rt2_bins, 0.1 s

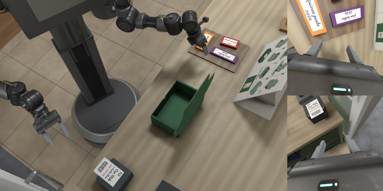R 421 -280 136, 71 8 -70, 10 -99 0, 64. L 340 549 97, 23 27 -94, 97 -5 22, 78. Base. Camera 1010 -88 1265, -45 18 -88, 51 86 -8

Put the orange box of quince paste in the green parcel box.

0 128 128 128 128 128 128 106 121 135 126 121 132 141 73 128 128 128
